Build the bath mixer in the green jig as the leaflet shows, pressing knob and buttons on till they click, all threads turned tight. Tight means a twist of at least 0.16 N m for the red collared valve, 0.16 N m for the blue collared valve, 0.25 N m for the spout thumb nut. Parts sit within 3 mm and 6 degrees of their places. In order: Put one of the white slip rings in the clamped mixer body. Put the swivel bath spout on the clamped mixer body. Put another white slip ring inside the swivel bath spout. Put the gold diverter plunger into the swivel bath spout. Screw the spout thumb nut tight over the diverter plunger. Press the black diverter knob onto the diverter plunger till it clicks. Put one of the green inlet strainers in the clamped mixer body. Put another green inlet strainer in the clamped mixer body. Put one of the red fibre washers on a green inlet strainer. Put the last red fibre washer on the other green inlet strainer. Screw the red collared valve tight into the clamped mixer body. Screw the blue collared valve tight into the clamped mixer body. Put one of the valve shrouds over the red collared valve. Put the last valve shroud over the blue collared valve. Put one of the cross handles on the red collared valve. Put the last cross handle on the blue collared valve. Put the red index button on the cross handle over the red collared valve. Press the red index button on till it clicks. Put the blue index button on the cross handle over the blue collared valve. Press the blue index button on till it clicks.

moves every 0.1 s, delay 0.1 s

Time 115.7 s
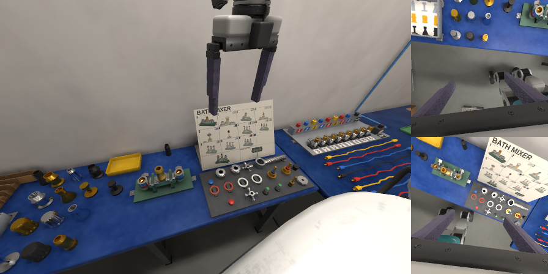C540 R517540327500600500587500549128e585487299 L389567237500600501587499550128e372529169 E470540

L496500493
hold
hold
hold
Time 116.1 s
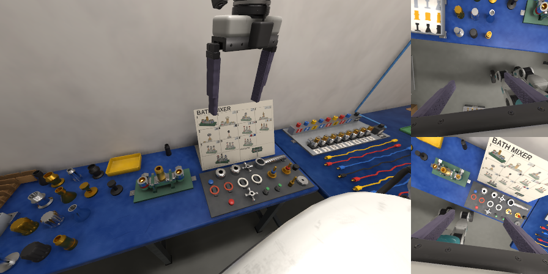C540 R516540327500600500587500549128e585487299 L388567234500600500587500550128e373530167 E470540

hold
R502500501500501500500
R505499503501502500500
R509498504501503500500
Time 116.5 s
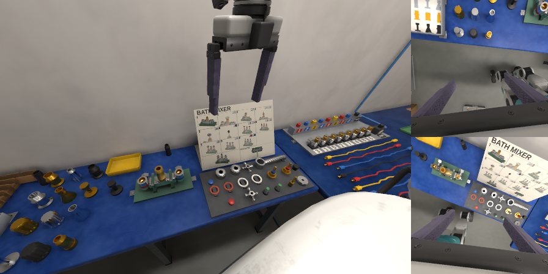C540 R517540328500600501588500548128e586487299 L388567234500600500587500550128e373530167 E470540

R513498505501504500500e509499493
R517498507502505500500e511498490
R520497507502506500500e513500489
R523497508502508500500e515502489
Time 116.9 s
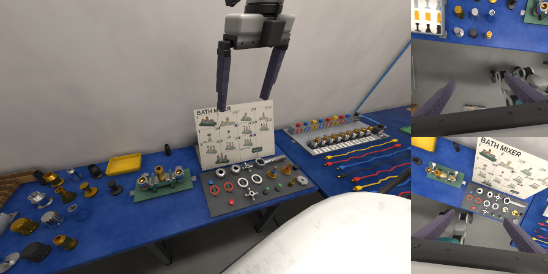C540 R525539330500600503591499541128e591487295 L388567234500600500587500550128e373530167 E470540

R526498509503509500500e517503488
R529499508502509501500e519505486
R531500507502510501500e520507485
R532502506501510501500e521509486
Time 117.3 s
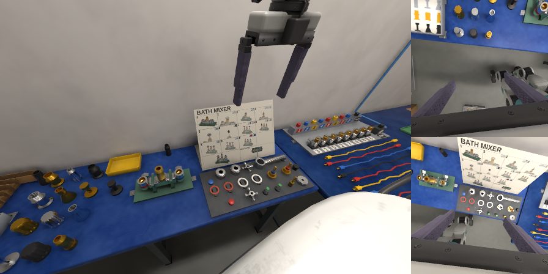C540 R537539334499600506596499528128e599490290 L388567234500600500587500550128e373530167 E470540

R533504505501510502500e522511486
R533506504500511503500e522513485
R532509502500510503500e521516486
R530512500499510503500e520519487
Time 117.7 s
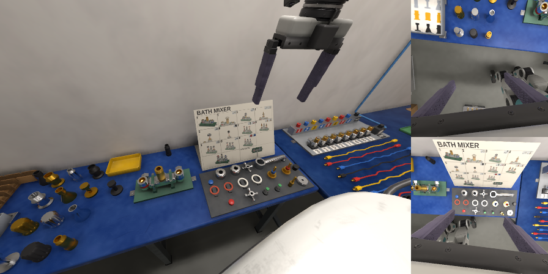C540 R554540341495600507599504512128e611495289 L389565240500600500587500550128e375528173 E470540

R527515499498509503500e518521489
R523518498497508504500e517523491
R519521498497507504500e516524493
R514522497497505504500e513525496
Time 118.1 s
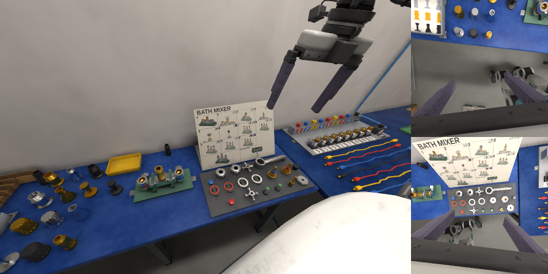C540 R562549335489599504599511499128e617507279 L388566234500600500587500550128e373529167 E470540

R509524497496503504500e511527499
R503525496496502504500e508527502
R498524496496501503500e505527506
R494523497496500503500e502526509
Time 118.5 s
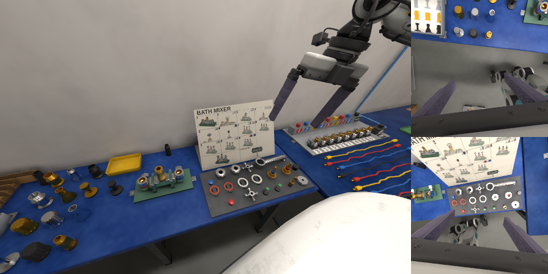C540 R566558339482598499598518495128e623518285 L389565240500600500587500550128e375528173 E470540

R490522497496498502500e500525511
R487521497497496501500e498523513
R484519498498496501500e496521515
R482516498498495500500e494518517
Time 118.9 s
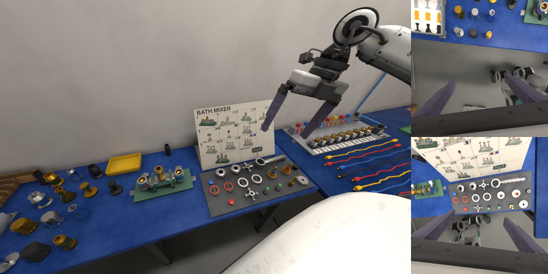C540 R558569332479598494598521499128e620530285 L388566234500600500587500550128e373529167 E470540

R481513498499494499500e492514517
R481511499500494499500
R482509499500494498500
R483507499501494497500e488507518
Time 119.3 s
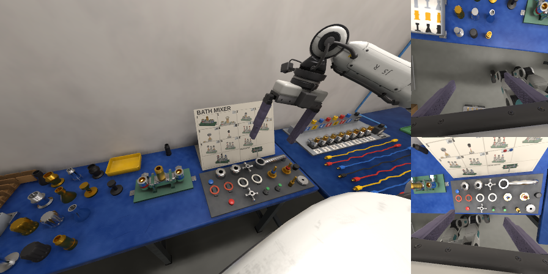C540 R550574331482598491598518508128e616535293 L388566234500600500587500550128e373529167 E470540

R484505500502494497500
R486503500502494496500
R488502500502494496500
R489501501503495496500
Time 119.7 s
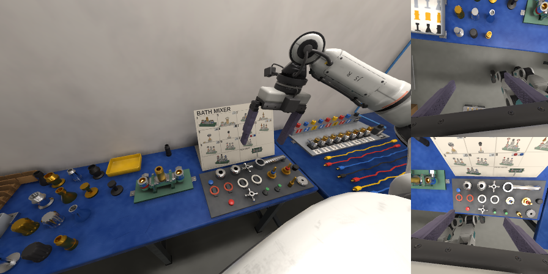C540 R545575337489599493598512517128e612538306 L389565240500600500587500550128e375528173 E470540

R491500501503496496500
R493499501503496496500
R495499501503496496500e495491507
R495499501503497497500
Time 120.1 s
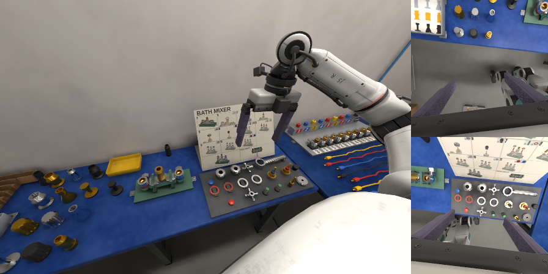C540 R542575338496600497597505524128e607538311 L389565240500600500587500550128e375528173 E470540

R497499502502498497500
R498500501501498497500
R498499501501499498500
hold
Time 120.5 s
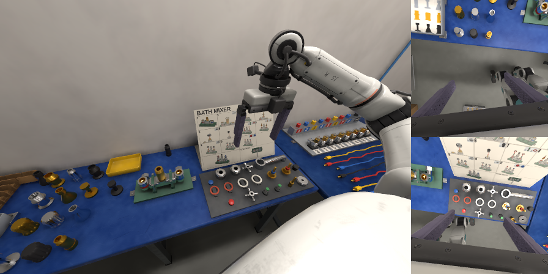C540 R541574338500600499596500526128e605537314 L389565240500600500587500550128e375528173 E470540

R500500500501500500500
hold
Re504485497
Re504485497
Re504485497
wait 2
R498506506500499500460
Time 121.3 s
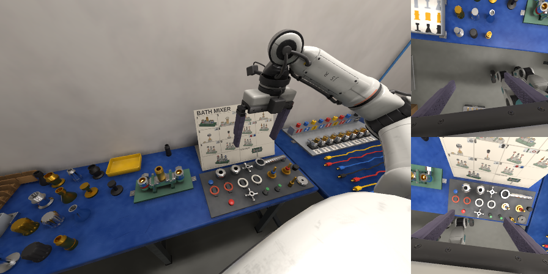C540 R541574338500600500596500526128e605537314 L389565240500600500587500550128e375528173 E470540

R496514512500499500460
R495522515500500500460
R495527516
R496528514500500500500
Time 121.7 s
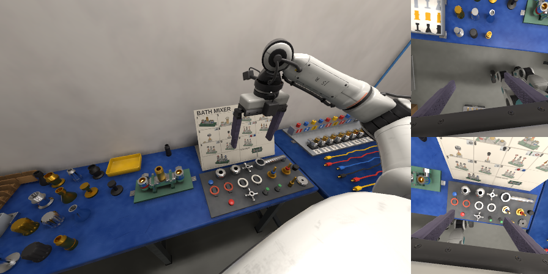C540 R539581343500600500596500527128e603540315 L389565240500600500587500550128e375528173 E470540

R497528511
R498525507
R499520503501500500460
R500514502501500500460
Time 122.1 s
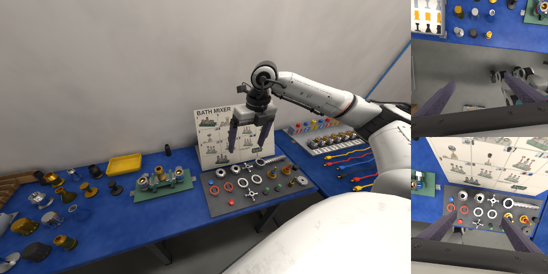C540 R538593347500600499596500527094e603543314 L389565240500600500587500550128e375528173 E470540

R500509501500500500474
R500505500
hold
hold
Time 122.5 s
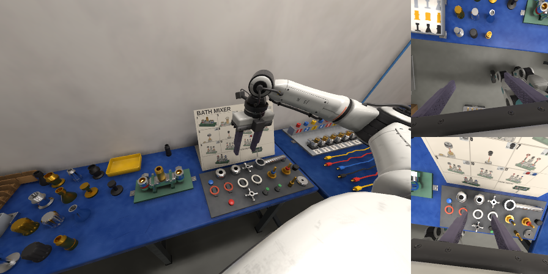C540 R538596348500600500596500527062e603543314 L389565240500600500587500550128e375528173 E470540

hold
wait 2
R501493499
R501488498
R502495493
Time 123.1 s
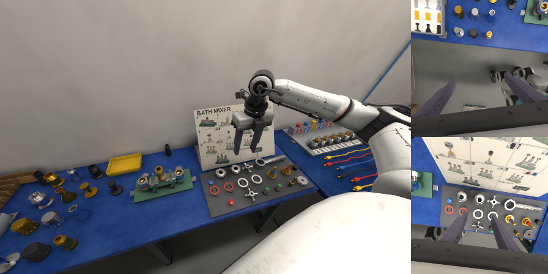C540 R538594348500600500596500527062e603543314 L389565240500600500587500550128e375528173 E470540

R503507488
R505520485
R505529484
R505537485
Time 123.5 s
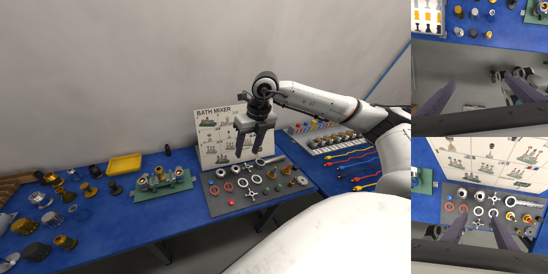C540 R540599342500600500596500527062e608543311 L389565240500600500587500550128e375528173 E470540

R504542487500501501500
R503540491
R502535495500500500500
R501529498
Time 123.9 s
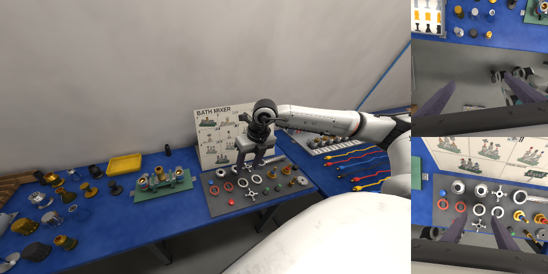C540 R541617337500600500596500526062e610544308 L389565240500600500587500550128e375528173 E470540

R500523499
R500516500
R500510500
R500505500
